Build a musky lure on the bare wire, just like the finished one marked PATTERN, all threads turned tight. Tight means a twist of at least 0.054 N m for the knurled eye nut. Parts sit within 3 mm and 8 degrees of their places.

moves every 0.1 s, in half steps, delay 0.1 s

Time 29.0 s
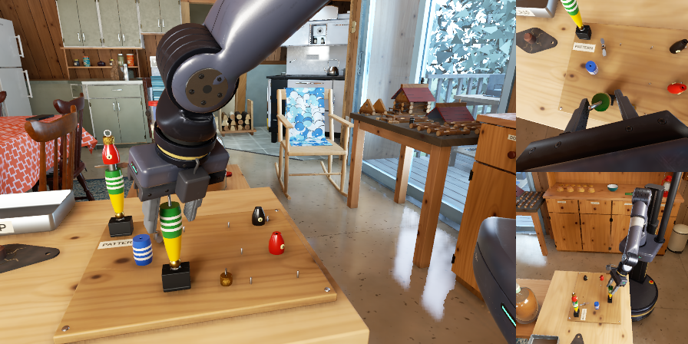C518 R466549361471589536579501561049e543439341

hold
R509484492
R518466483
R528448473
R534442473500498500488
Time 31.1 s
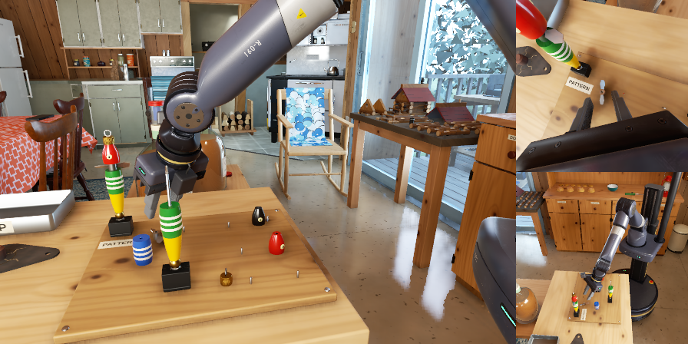C518 R451561395463587533567501574037e532452359

hold
hold
hold
hold
R496514505
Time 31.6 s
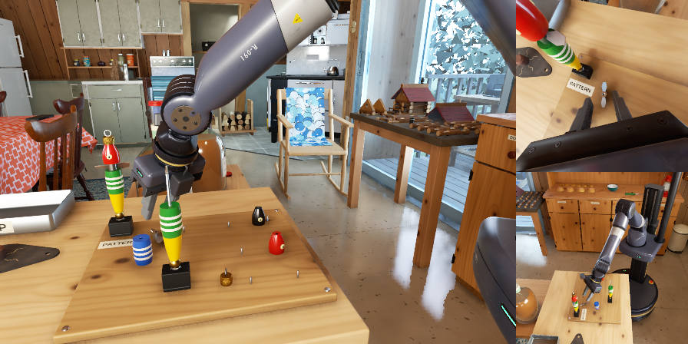C518 R450561395462586533567501574037e532452359

R491530510500498500500
R488546511500496500500
R487552513
R493546510
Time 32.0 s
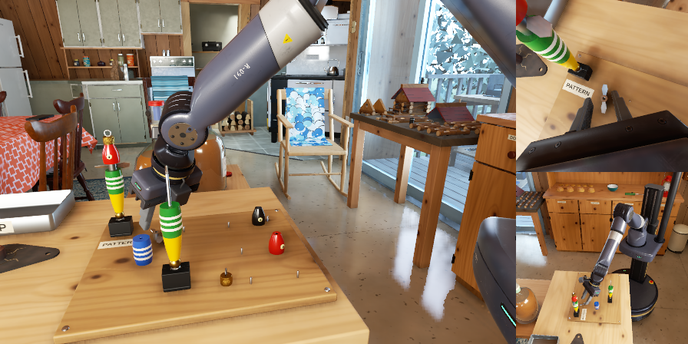C518 R447570397462587532566501575037e527459362

R496528505
R502512501
hold
R502498501
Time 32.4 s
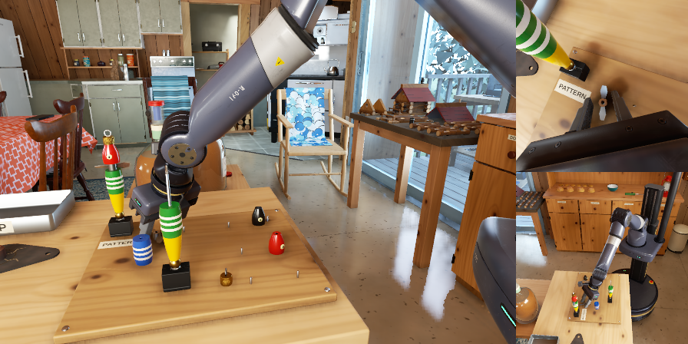C518 R447574397462586533566501575037e526462362

R502498501500500500464
hold
R502498501
hold
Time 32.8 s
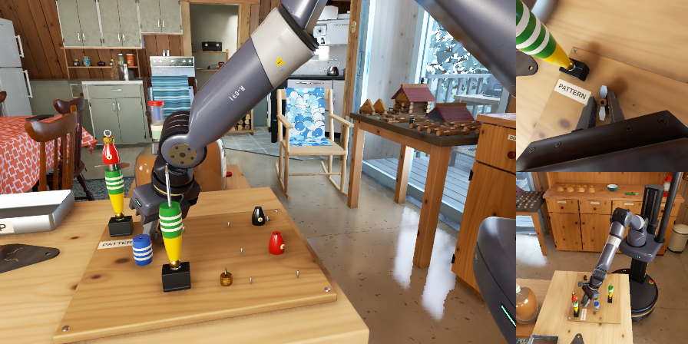C518 R447574397462586533566501575013e526462362

hold
hold
R502494501
R502478501501498503500
R503458499503496505500
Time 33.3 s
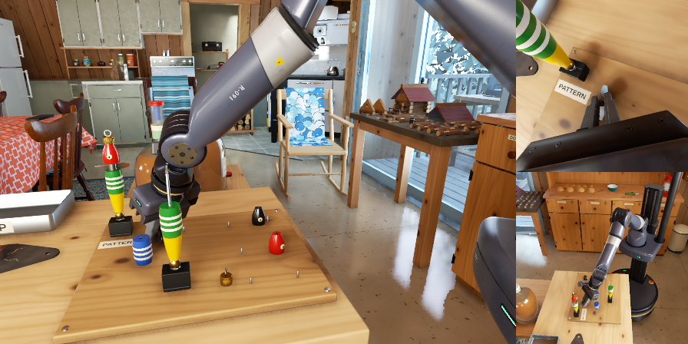C518 R447573398461586533566501576012e526461362

R507438492508490509500
R511430487513482513500
R514434483514474515500
R517446480512470514500
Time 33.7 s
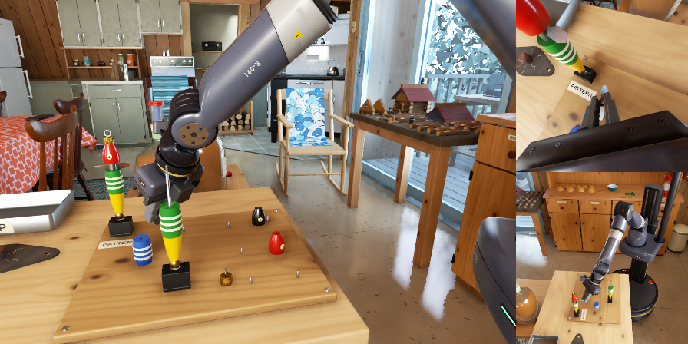C518 R448562396454582534560500580012e532453360

R519454475510468516500
R519458473506466514500
R522460471503464511500
R522460471501464511500
